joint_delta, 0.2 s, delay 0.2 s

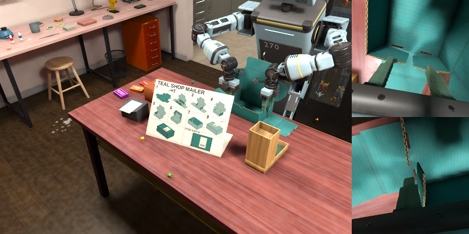R joints 111 34 -106 108 80 -69 -99, 453 -123 63, 2 8 -100, 9 99 8, 0. L joints 124 28 -118 109 88 -65 -15, 447 113 89, 2 0 -100, -100 9 -2, 61. Torso joints 414. Base. Camera 1798 626 1006, -62 -54 -58, -64 77 -3

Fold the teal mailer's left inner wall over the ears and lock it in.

R526700465599493526396501 L490496497485505503487501 T499 B500500500
